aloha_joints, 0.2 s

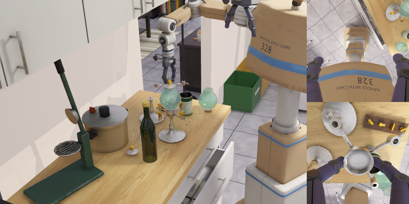R joints 104 79 -119 95 -75 2 -102, 292 -543 208, -1 1 -100, -89 -46 0, 46, tips 0 -30 145, 0 32 146. L joints 165 -18 -131 68 -5 89 -43, 282 -43 606, 0 0 -100, 0 -100 0, 126, tips 0 75 146, 0 -74 147. Torso joints 758. Base. Camera 1338 1062 1082, -45 -77 -46, -85 53 -6
[2.881, -0.313, -2.278, 1.185, -0.086, 1.551, -0.752, 1.00, 0.000, 0.075, 0.146, 0.000, -0.074, 0.147, 1.811, 1.387, -2.069, 1.661, -1.311, 0.028, -1.785, 0.36, 0.000, -0.030, 0.145, 0.000, 0.032, 0.146, 0.758, 0.000, 0.000, 0.000]

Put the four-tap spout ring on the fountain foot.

[2.883, -0.312, -2.277, 1.180, -0.086, 1.558, -0.752, 1.00, 0.000, 0.075, 0.146, 0.000, -0.074, 0.147, 1.808, 1.175, -2.183, 1.335, -1.209, 0.177, -2.010, 0.25, 0.000, 0.003, 0.132, 0.000, -0.016, 0.122, 0.756, 0.000, 0.000, 0.000]
